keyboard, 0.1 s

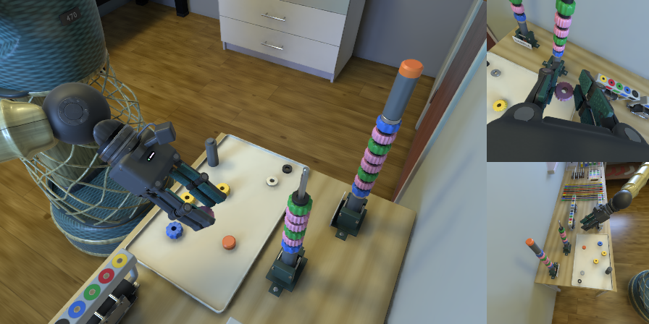R -72 452 299, 72 64 -26, -34 0 -94, 35. Camera 663, -1 75 66, 100 2 0

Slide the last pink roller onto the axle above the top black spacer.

> d14 r18 s1 q2 x8
